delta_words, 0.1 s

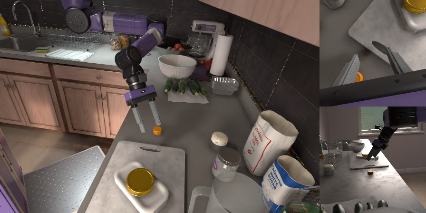R -3 421 535, 37 82 -44, -76 0 -65, 61. Camera 509, 4 53 85, 100 -7 0

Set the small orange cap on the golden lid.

R right 8 down 9 away 48 tipaway 0
